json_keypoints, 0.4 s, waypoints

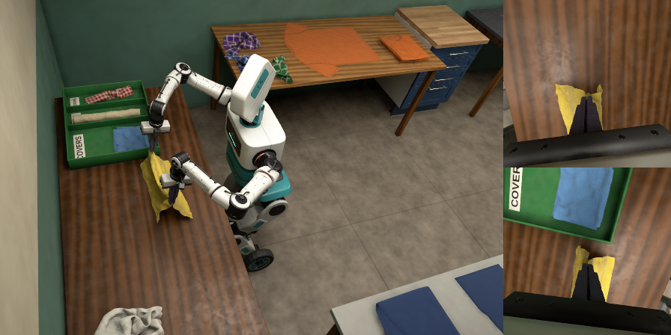R 507 -148 136, 16 1 -99, -99 -6 -16, 2. L 487 190 139, 17 1 -99, 98 6 17, 2. Base. Camera 690 1252 1606, -32 -59 -74, -93 34 12
{"right": {"points": [488.2, -148.7, 254.5, 517.8, -147.0, 137.8, 496.2, -148.2, 134.3]}, "left": {"points": [466.7, 188.9, 257.0, 497.9, 191.1, 140.7, 476.3, 189.8, 136.9]}, "base": [0.0, 0.0, 0.000]}

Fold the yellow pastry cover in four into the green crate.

{"right": {"points": [522.5, -140.1, 289.1, 560.3, -134.8, 174.9, 541.1, -137.6, 170.2]}, "left": {"points": [471.4, 195.1, 292.8, 509.3, 201.4, 178.7, 490.1, 198.5, 173.9]}, "base": [0.0, -0.1, 0.000]}
